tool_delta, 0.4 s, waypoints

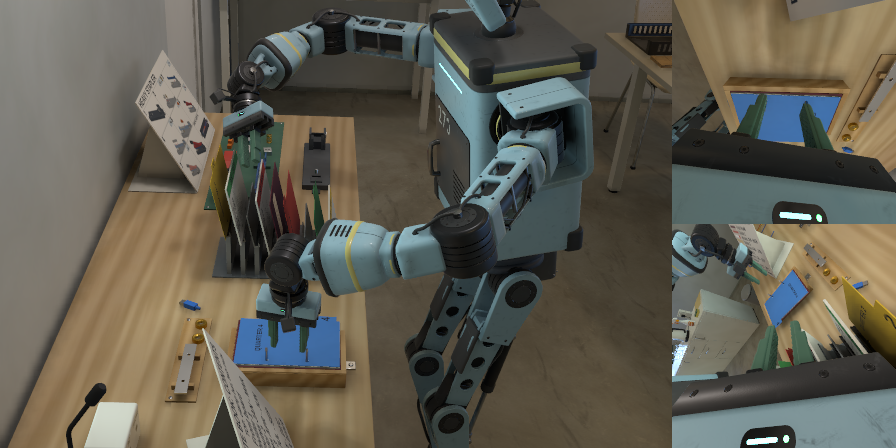R -157 833 1688, 12 56 -82, -81 53 25, 19. L -51 1010 1272, 0 99 15, -98 -3 19, 45. Base. Camera 1916, 2 51 86, 100 -4 0

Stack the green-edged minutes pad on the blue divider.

R471569371496476460500 L500500500 B500500500
